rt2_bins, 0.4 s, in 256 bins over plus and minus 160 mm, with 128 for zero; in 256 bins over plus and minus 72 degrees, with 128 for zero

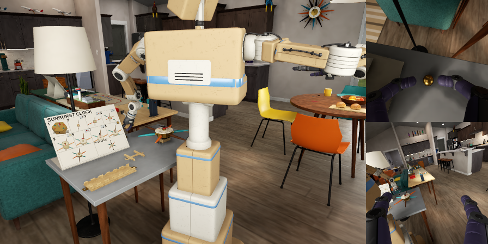R 235 -452 494, 54 83 -14, 79 -56 -27, 126, tips 0 -74 146, 0 74 147. L 247 650 45, 5 50 -87, 99 -11 -1, 35, tips 0 26 130, 0 -26 130. Base. Camera -1069 -385 637, 87 38 -31, 40 -92 -2

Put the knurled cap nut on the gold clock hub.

0 128 128 128 128 128 128 0 128 128 128 128 128 128 128 128 124 128 128 128 184 128 128 128 128 128 128 128 128 128
